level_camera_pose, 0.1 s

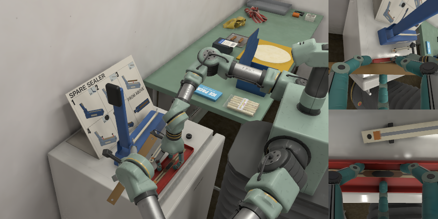R 83 946 912, 0 100 0, 88 0 48, 61, tips 0 -50 147, 39 23 147, -17 10 150. L -56 765 711, -8 70 71, 0 -71 70, 46, tips 0 36 146, 31 -17 147, -19 -11 150. Base. Camera 968, 4 59 80, 100 -6 0
R521736478500600500588500548061t500500500i500500500m500500500 L486691428492570571500429570046t500500500i500500500m500500500 B500500500

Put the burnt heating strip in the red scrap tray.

R521737478500600500588500548056t500513500i498498500m495503501 L486691428491570571500429570031t500498500i496499499m508505497
